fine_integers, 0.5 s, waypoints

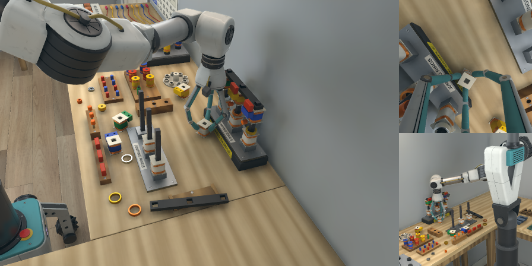R 676 -206 33, 0 0 -100, -39 92 0, 33, tips 0 -19 199, 23 12 199, -21 12 199. Base. Camera 285 -829 630, 39 65 -65, 89 -45 8
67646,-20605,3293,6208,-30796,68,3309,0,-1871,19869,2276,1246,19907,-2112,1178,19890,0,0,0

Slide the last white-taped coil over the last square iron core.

63898,-19325,8799,9226,-30076,-43,1797,0,-1469,19756,1617,897,19736,-1460,835,19714,-1,-2,0
